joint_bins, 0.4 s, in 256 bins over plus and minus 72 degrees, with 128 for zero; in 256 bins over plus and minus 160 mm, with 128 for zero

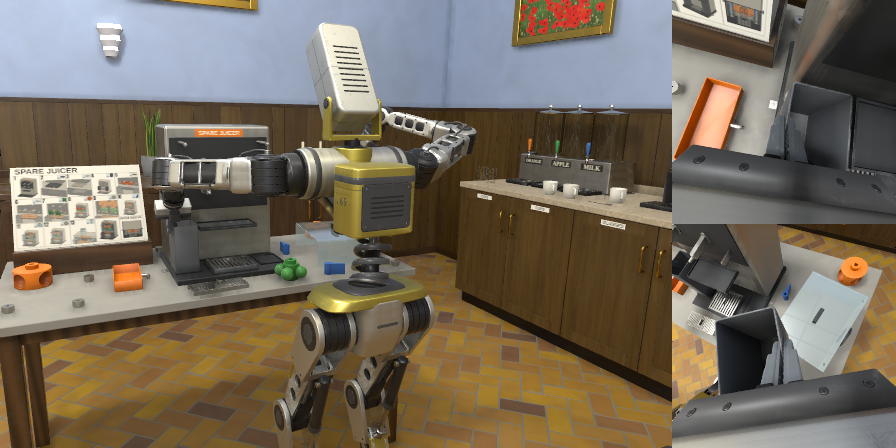R joints 121 65 -104 97 106 -68 -3, 519 -286 383, 47 32 -82, 57 -82 1, 3. L joints 87 41 -101 59 83 -45 22, 676 327 165, 55 -3 -83, -3 -100 1, 3. Torso joints 403. Base. Camera -1090 673 565, 85 -48 -21, -48 -87 2

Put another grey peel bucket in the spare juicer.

128 128 128 128 128 128 128 0 128 129 128 129 127 129 128 41 128 128 128 128
